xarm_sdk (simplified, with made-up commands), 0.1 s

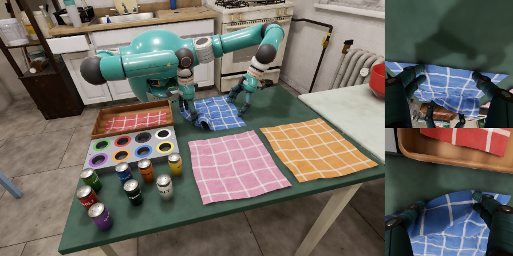R 448 76 16, -1 0 -100, -99 -16 1, 90, tips 0 -54 145, 12 52 147, -12 53 147. L 451 280 19, -4 -42 -91, 100 0 -4, 89, tips 0 54 145, 12 -53 147, -12 -52 147. Base. Camera 1131 -19 480, -78 12 -61, 20 98 -6
right.set_servo_cartesian([448.4, 76.3, 16.2, 179.4, -0.2, -80.7])
right.set_gripper_position(606)
right.move_thumb(0.0, -54.2, 145.2)
right.move_index(11.5, 52.2, 146.6)
right.move_middle(-11.5, 53.5, 146.6)
left.set_servo_cartesian([451.2, 280.2, 19.0, -177.3, 24.8, 91.0])
left.set_gripper_position(602)
left.move_thumb(0.0, 53.7, 145.3)
left.move_index(11.5, -53.2, 146.6)
left.move_middle(-11.5, -52.5, 146.7)
base.move(0.0, 0.0, 0.0)

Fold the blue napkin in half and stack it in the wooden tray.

right.set_servo_cartesian([448.6, 71.9, 13.2, 179.1, -0.2, -84.2])
right.set_gripper_position(607)
right.move_thumb(0.0, -54.4, 145.6)
right.move_index(11.5, 54.4, 146.6)
right.move_middle(-11.5, 52.9, 146.7)
left.set_servo_cartesian([451.0, 280.1, 16.4, -177.7, 24.7, 90.8])
left.set_gripper_position(608)
left.move_thumb(0.0, 53.9, 145.2)
left.move_index(11.5, -53.2, 147.4)
left.move_middle(-11.5, -52.8, 146.7)
